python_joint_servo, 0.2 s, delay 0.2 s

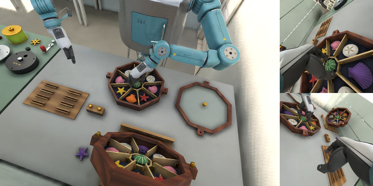R joints 130 79 -123 117 100 -48 -11, 466 -305 132, 0 0 -100, 71 71 0, 33, tips 15 13 125, 15 80 125, 6 43 74. L joints 76 33 -83 120 45 -65 43, 445 22 35, 0 0 -100, -69 72 0, 31, tips 15 -14 124, 15 -76 125, 6 -44 65. Torso joints 247. Base. Camera 886 115 629, -54 -8 -84, -26 96 7
right.servo_j([2.270, 1.377, -2.142, 2.045, 1.749, -0.838, -0.200])
right.gripper.move(0.033)
right.move_thumb(0.015, 0.013, 0.125)
right.move_index(0.015, 0.080, 0.125)
right.move_middle(0.006, 0.043, 0.074)
left.servo_j([1.332, 0.583, -1.448, 2.091, 0.792, -1.143, 0.743])
left.gripper.move(0.031)
left.move_thumb(0.015, -0.014, 0.124)
left.move_index(0.015, -0.076, 0.125)
left.move_middle(0.006, -0.044, 0.065)
torso.move(0.247)
base.move(0.000, 0.000, 0.000)

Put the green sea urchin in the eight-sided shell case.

right.move_thumb(0.015, 0.014, 0.125)
right.move_index(0.015, 0.079, 0.125)
left.servo_j([1.357, 0.585, -1.429, 2.109, 0.825, -1.168, 0.745])
left.gripper.move(0.035)
left.move_thumb(0.015, -0.013, 0.124)
left.move_index(0.015, -0.082, 0.125)
